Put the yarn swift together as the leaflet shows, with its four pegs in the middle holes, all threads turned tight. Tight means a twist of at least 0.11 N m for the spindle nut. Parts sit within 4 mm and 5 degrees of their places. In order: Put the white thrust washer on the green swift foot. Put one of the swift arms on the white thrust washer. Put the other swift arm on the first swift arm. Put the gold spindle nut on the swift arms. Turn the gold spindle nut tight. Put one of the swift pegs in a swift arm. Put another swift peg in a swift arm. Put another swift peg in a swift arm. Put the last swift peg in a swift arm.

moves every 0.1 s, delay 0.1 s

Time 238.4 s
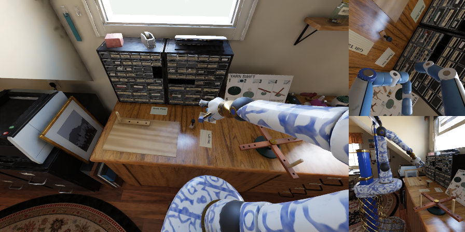C551 R535620363480573566501433574021t500495631i522512646m478512646e564532254

R447498524501491502500
R447498524501491501500
R447499524501492501500
R446500523502492501500
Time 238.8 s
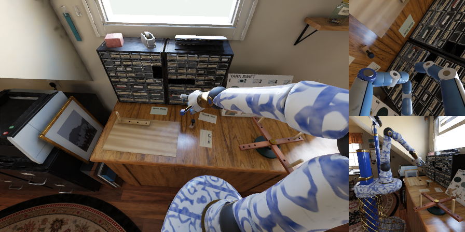C551 R513620373471572563493433574021t500495631i522512646m478512646e557532270

R445502522502492501500
R445504520502492501500
R446508517503492500500
R445511515503492500500
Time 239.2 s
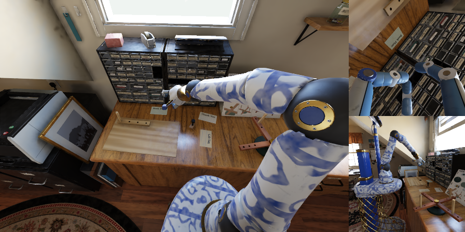C551 R493621382464571560486432572021t500495631i522512646m478512646e549535284

R444515512504492500500
R446518509504493500500
R447521506504493500500
R448524504505493500500
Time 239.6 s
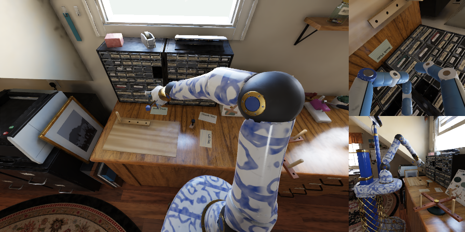C551 R468628388457569559477429566021t500495631i522512646m478512646e534541295

R448527501505493500500
R449529499505494500500
R451530498505494499500
R451531497506494499500e446526498
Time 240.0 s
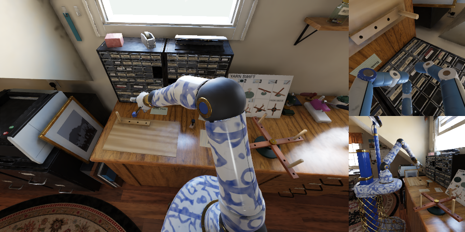C551 R446639390452566558470425560021t500495631i522512646m478512646e516549301

R451531496507494500500
R450531496507494500500
R453530497506495500500
R456529497506495500500
